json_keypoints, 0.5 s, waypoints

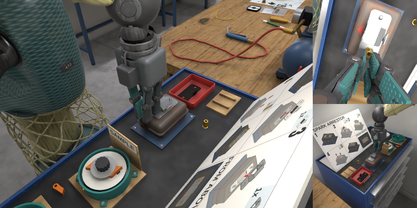R 687 -205 90, 1 1 -100, 98 -19 1, 9. Camera 894 -516 438, -38 64 -67, 88 47 -5
{"arm": {"points": [685.0, -206.0, 210.1, 672.4, -201.8, 89.9, 701.0, -207.3, 90.3]}}

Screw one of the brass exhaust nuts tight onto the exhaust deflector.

{"arm": {"points": [678.3, -201.8, 210.8, 670.6, -196.1, 90.8, 687.5, -207.5, 90.9]}}
